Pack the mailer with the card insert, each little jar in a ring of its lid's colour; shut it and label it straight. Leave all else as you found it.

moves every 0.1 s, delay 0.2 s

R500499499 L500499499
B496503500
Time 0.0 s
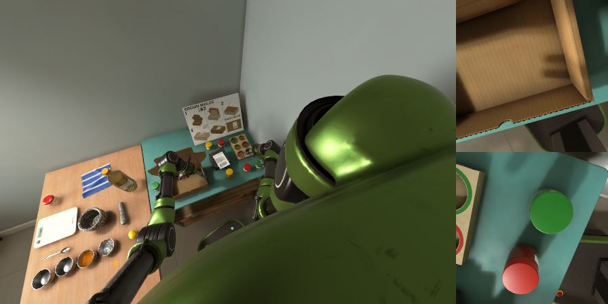C560 R550727366500600500570500429126t500425646i512574647m488574647e542653272 L451717332500600502600500499126t500575645i512426647m488426647e446644248

B487512500
B476523500
B467532500
B462535500
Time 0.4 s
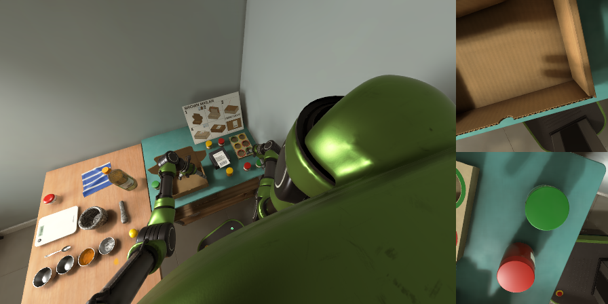C560 R550728364500600499570500429126t500425646i512574647m488574647e541652270 L451718330500600501600500498126t500575645i512426647m488426647e446644246

B464534500
B471528500
B482518499
hold
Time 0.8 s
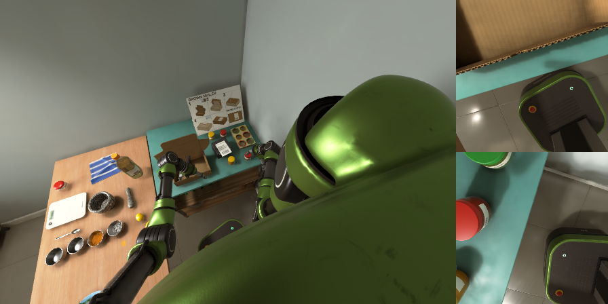C559 R551726367500600501570500429126t500425646i512574647m488574647e542653276 L451717333500600503600500499126t500575645i512426647m488426647e447644252

hold
hold
hold
hold
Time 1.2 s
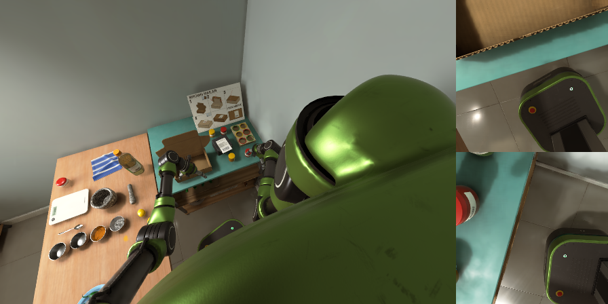C560 R551727367500600500570500429126t500425646i512574647m488574647e542653272 L451717333500600502600500499126t500575645i512426647m488426647e446643248

hold
R499497495 L499498495
hold
hold
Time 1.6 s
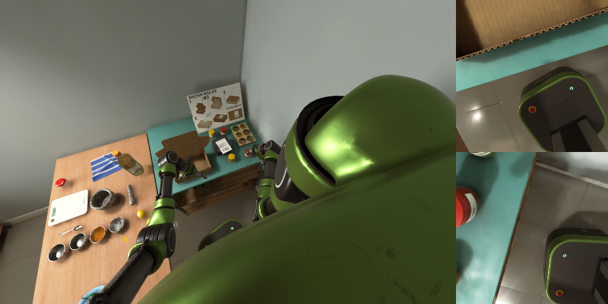C560 R550727366500600500570500429126t500425646i512574647m488574647e542653272 L451717332500600502600500498126t500575645i512426647m488426647e446644248

hold
hold
hold
R498494505501500499500t500505500i500495500m500495500 L494490496504500500500t500494500i500506500m500506500
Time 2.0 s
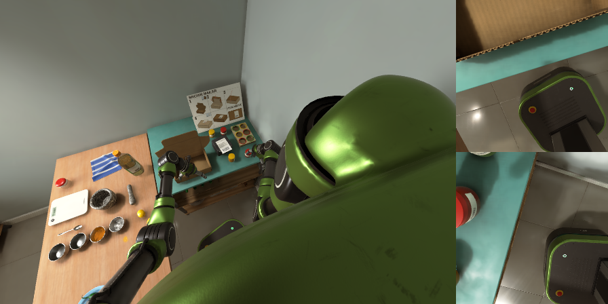C560 R550727366500600500570500429126t500425646i512574647m488574647e542653271 L451717332500600502600500499126t500575645i512426647m488426647e446644247

R495489515502500499500 L488481495508500500500t500488500i500512500m500512500
R492483530502500498500t500504500i500496500m500496500 L479469495513501499500t500488500i500512500m500512500
R489479541503500497500t500502500 L472461494517501499500t500489500i500511500m500511500
R487476549503500497500t500511503i500492502m500492502 L466454494520501499500t500489500i500511500m500511500
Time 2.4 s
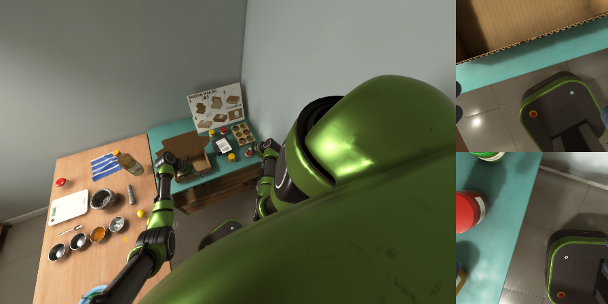C560 R549725370501600501570500429122t500430646i512569647m488569647e542653273 L448713332500600508600500498114t500566646i512435647m488435647e446645245

R485474552504500496500t500503501i500498501m500498501 L464450493521500499500t500489500i500511500m500511500
R485473554504500496500t500509502i500493502m500493502 L463448492522500499500t500489500i500511500m500511500
R485472554504500496500t500498499i500501499m500501499 L463447491522501499500t500489500i500511500m500511500
R485472555504500497500t500505500i500496500m500496500 L463447491523501500500t500497500i500502500m500502500
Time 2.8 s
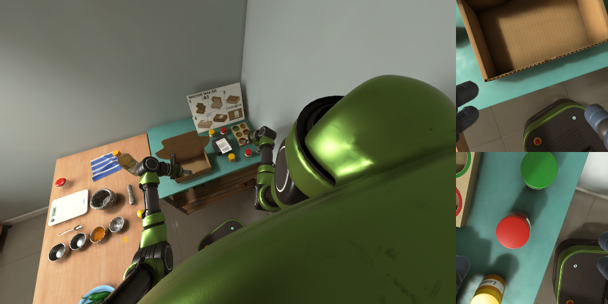C560 R545717388505600505570500429111t500436648i512565648m488565648e544652285 L437697331502595532600499497087t500553646i512449647m488449647e445649233

R485472555504500497500t500494498i500504498m500504498 L463447492523501500500t500485498i500511499m500511499
R485472555505500496500t500494498 L463447492523500499500t500499500i500501500m500501500
R486472554505500496500 L463447492522500499500t500486498i500512499m500512499
R485472554505500496500 L463447492523500499500t500503500i500499500m500499500
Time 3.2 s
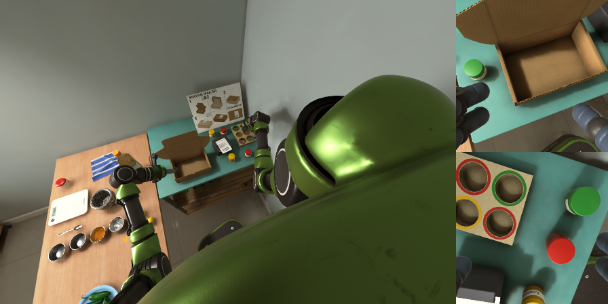C560 R540707408510599509570500429110t500436647i512564648m488564648e544648302 L424678329503582557600499496064t500540645i512459647m488459647e444651224

R485472553504500497500 L464449492522500500500t500503500i500499500m500499500
R486474548504500497500i500501500m500501500 L467454492521500500500
R489477542504500497500 L471459493518500500500
R491483531 L479469494514500500500
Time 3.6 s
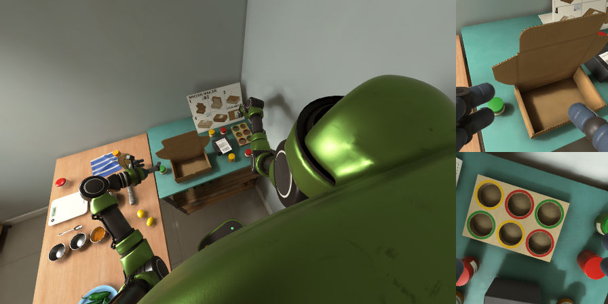C560 R535698428514598514570500429117t500432645i512566647m488566647e541641319 L411659327504564577600499496064t500541645i512460647m488460647e443651221

R494487520502500498500 L486478496509500500500
R497492510 L493488497505500500500
hold
hold
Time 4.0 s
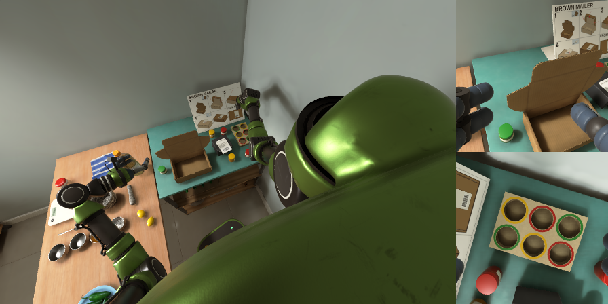C560 R532692439517597516570500428118t500432645i512567647m488567647e540633330 L404648325504551586600500495065t500542645i512459647m488459647e441651220

hold
R500499498
hold
R500499497
R500498497 L500500498
hold
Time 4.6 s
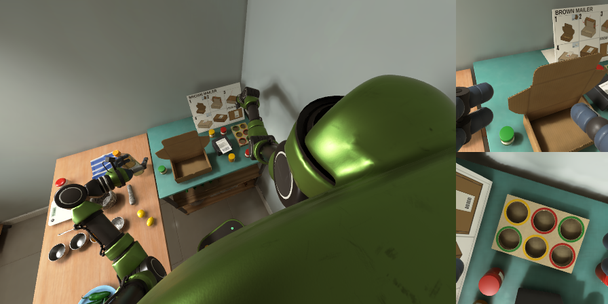C560 R532692440518597517570500429118t500432645i512567647m488567647e539632331 L403647325504550586600500496065t500542645i512459647m488459647e440651220

L500499497
R500499498
hold
hold
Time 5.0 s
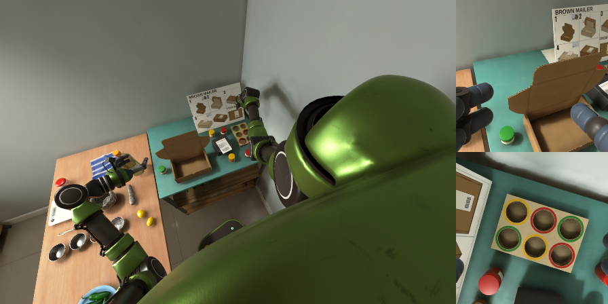C560 R532692439518597517570500429118t500432645i512567647m488567647e539633330 L403647325504550586600500496065t500542645i512459647m488459647e440651220

R500500498 L500501499
R500504498e500505501 L500505499e499505502
R500511498e500511501 L500511499e499512502
R500518499e500519501 L500518498e498519501
R500524499e500522502 L500524498e499523501
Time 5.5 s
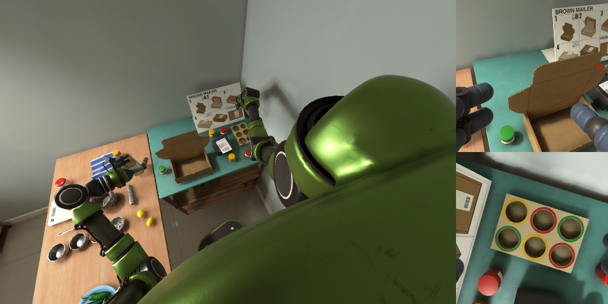C560 R532692439518597517570500429118t500432645i512567647m488567647e539632330 L403648325504550586600500496065t500542645i512459647m488459647e440650220

R500529499e500524502 L500530499e500525500
R500529499e500524502 L500531499e500525500
R500526499e500524501 L500528499e500525500
R500524499e500524501 L500525498e499525501
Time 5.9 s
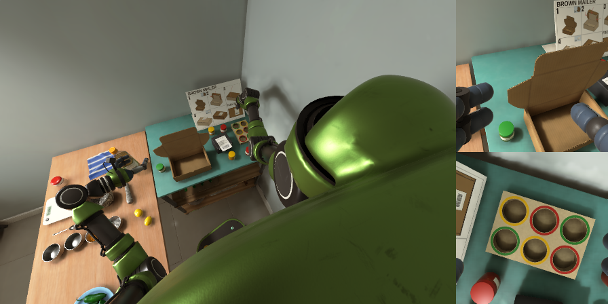C560 R532693439518597517570500429118t500432645i512567647m488567647e539631330 L403649325504550586600500496065t500542645i512459647m488459647e441650220

R500524498e500525501 L500524498e499525501
R500524498e500525501 L500524498e499525501
R500524498e500525501 L500525498e499525501
R500524499e500524501 L500525499e499525501
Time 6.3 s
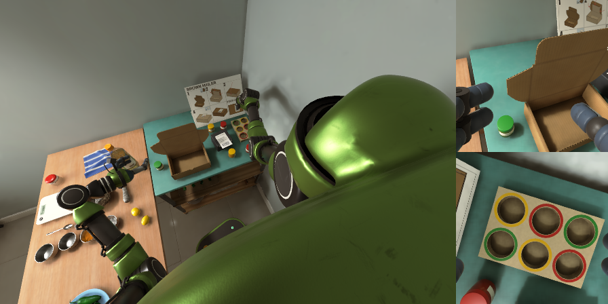C560 R532694439518597517570500429118t500432645i512567647m488567647e539632331 L403649325504550586600500496065t500542645i512459647m488459647e441651220

R500524499e500524501 L500525499e499525501
R499523499e500524501 L500523499e498525502
R499523499e500525501 L500524498e498525501
R500524499e500525501 L500525498e499525501
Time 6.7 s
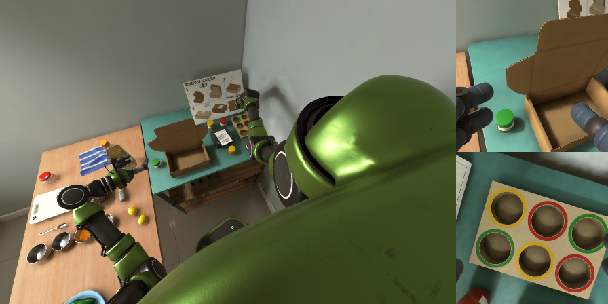C560 R532694439518597517570500429118t500432645i512567647m488567647e539632331 L403649325504550586600500496065t500542645i512459647m488459647e441651220

R500524498e500525501 L500525498e499525501
R500523498e500524501 L500524499e498525502
R500520498e500525501 L500520499e498524502
R500515499e500522501 L500515499e497522503
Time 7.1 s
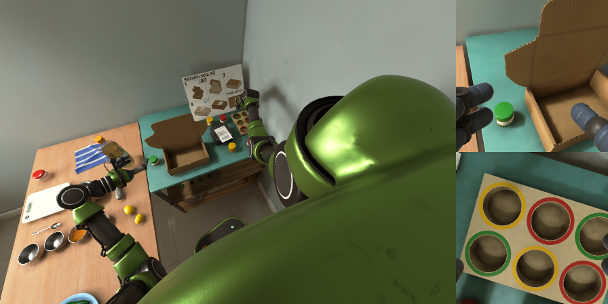C560 R532693439518597517570500429118t500432645i512567647m488567647e539631331 L403649325504550586600500496065t500542645i512459647m488459647e441650220

R500508499e500514501 L500508498e497514503
hold
hold
hold
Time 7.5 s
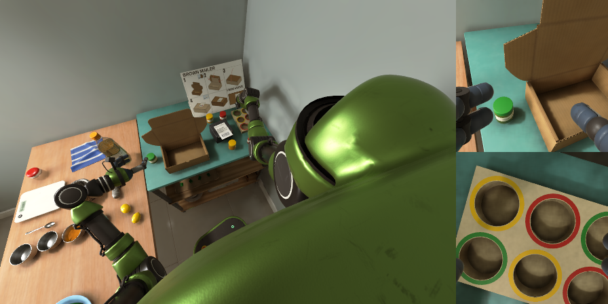C560 R532691439518597517570500429118t500432645i512567647m488567647e539632330 L403647325504550586600500496065t500542645i512459647m488459647e440651220

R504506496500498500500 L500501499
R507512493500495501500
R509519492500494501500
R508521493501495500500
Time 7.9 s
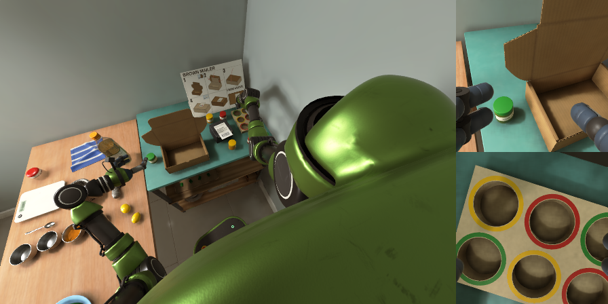C560 R532693439517597517571500429118t500432645i512567647m488567647e539633330 L403647325504550586600500496065t500542645i512459647m488459647e440651220

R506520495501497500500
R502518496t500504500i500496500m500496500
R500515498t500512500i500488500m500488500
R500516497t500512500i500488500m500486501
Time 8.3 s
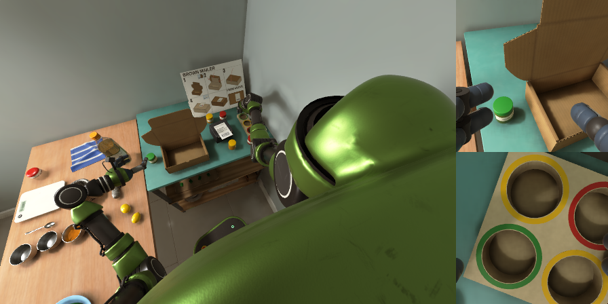C560 R535700437516597519575500434117t500433646i512566647m488569646e541634329 L403647325504550586600500496065t500542645i512459647m488459647e440651221

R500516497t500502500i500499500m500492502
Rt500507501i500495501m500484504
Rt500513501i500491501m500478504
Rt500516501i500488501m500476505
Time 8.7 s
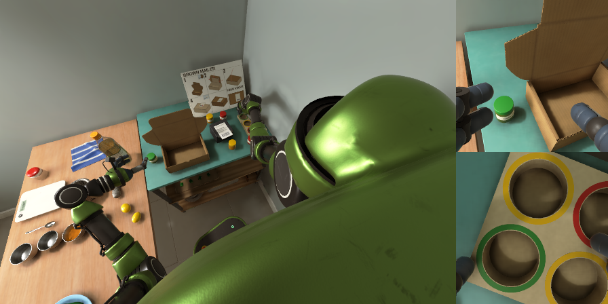C559 R535701439518597518575498434105t500441645i512558647m488570643e541632332 L403647326504550587600500496065t500542645i512459647m488459647e441651222

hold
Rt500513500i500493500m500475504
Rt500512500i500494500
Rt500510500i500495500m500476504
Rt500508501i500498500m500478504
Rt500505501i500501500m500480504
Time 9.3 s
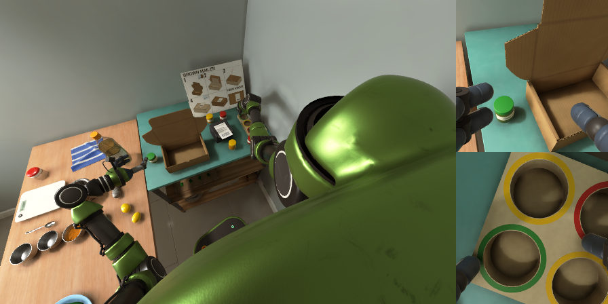C559 R535701439518597518575498434096t500446645i512549647m488570643e541632332 L403647326504550587600500496065t500542645i512459647m488459647e440651222

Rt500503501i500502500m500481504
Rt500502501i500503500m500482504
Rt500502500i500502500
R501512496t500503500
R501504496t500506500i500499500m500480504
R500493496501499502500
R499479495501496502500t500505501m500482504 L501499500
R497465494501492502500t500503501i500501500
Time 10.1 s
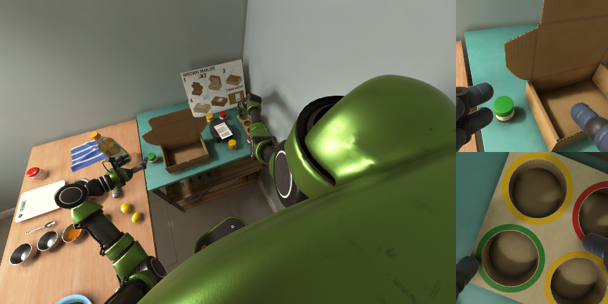C560 R535700437517597517575498434094t500446645i512550647m488564644e541633330 L403647326504550586600500496065t500542645i512459647m488459647e440651221

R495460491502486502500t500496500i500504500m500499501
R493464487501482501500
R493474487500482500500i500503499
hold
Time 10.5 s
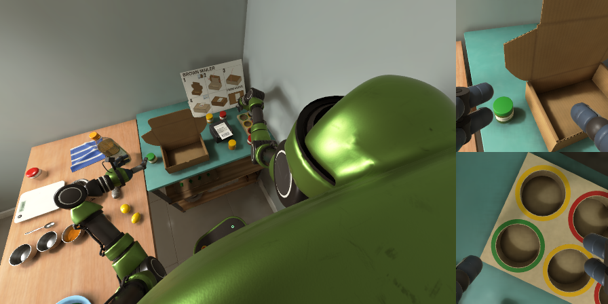C560 R533690435514597520582500443088t500447646i512552647m488553647e541635327 L403647325504550586600500496065t500542645i512459647m488459647e440651220

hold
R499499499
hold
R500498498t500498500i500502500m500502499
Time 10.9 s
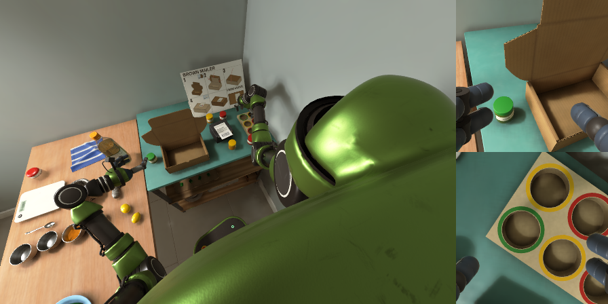C560 R532685433511597522589500454091t500446646i512554646m488554647e542636326 L403647325504550586600500496065t500542645i512459647m488459647e440651220

R505499496500502500500t500489500i500510500m500510499
R510501493500504500500t500487500i500513501m500513500
R518505491500507500500i500510500m500510500
R525508490500510500500
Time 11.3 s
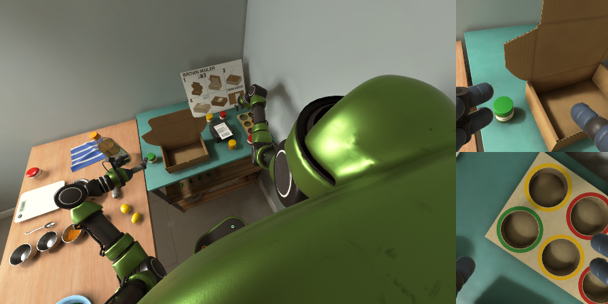C560 R533685432511597521588500453104t500439646i512560647m488560647e542636326 L403647325504550586600500496065t500542645i512459647m488459647e440651220

R528510489500512500500
R527512490500512500500
R520510492501510500500
R514509494500507500500
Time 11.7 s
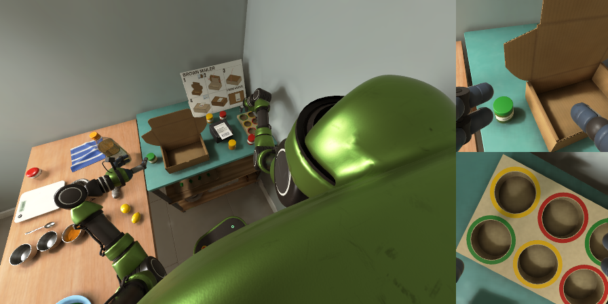C560 R541688429514597519582500443117t500432646i512567647m488567647e544639322 L403647325504550586600500496065t500542645i512459647m488459647e440651220

R508506496500504499500
hold
hold
hold
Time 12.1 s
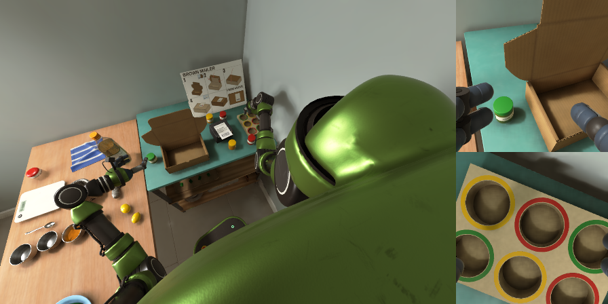C560 R546692427516597518577500436118t500432646i512567647m488567647e545640319 L403647325504550586600500496065t500542645i512459647m488459647e440651221

hold
hold
hold
R499498500
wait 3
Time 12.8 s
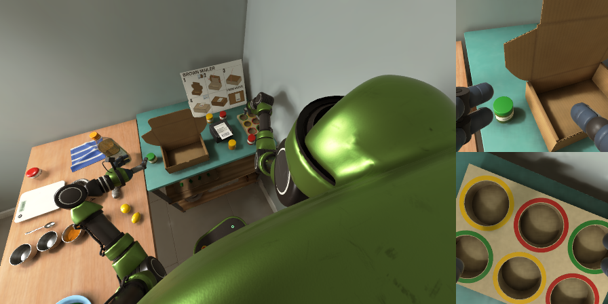C560 R546692427516597518577500436118t500432646i512567647m488567647e545640319 L403647325504550586600500496065t500542645i512459647m488459647e440651221

R500506498
R500514498501501500500
R501520498
R500521498
R500519498
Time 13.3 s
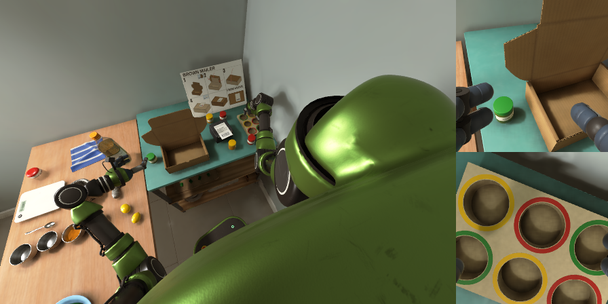C560 R546694428516597519577500436118t500432646i512567647m488567647e545640319 L403647325504550586600500496065t500542645i512459647m488459647e440651221

R500517498t500504500i500496500m500496500
R500514498t500512500i500488500m500488500
R500511499i500488500
R500506499t500502500i500498500m500499500
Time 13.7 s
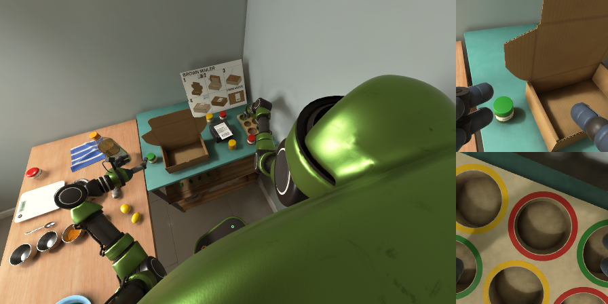C560 R546701427516597519576500435115t500433646i512566647m488566647e545640319 L403647325504550586600500496065t500542645i512459647m488459647e440651220

R500502499500500501500t500506501i500495501m500496501
Rt500512501i500491501m500492501
Rt500515501i500488501m500488501
Rt500513500
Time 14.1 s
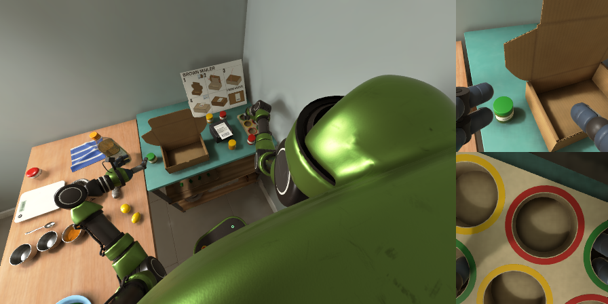C560 R546704427516597519576500435099t500442646i512558647m488558647e545640319 L403647325504550586600500496065t500542645i512459647m488459647e440651221

Rt500513500i500488500m500489500
hold
R500498499
R500489499
R500478499t500512501i500490501m500491501
R497464497500496500500t500510501i500491501m500492501
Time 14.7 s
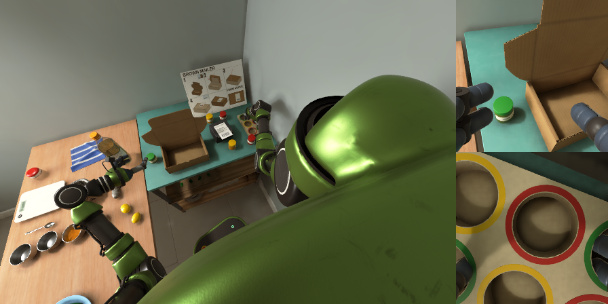C560 R546704427515597518576500435094t500444646i512556647m488555647e545640320 L403647325504550586600500496065t500542645i512459647m488459647e440651221

R494456494500491500500t500509501m500493501
R488456488500485500500i500491501
R484461482500481500500t500510501
R479468476500478500500t500511501i500490501m500492501
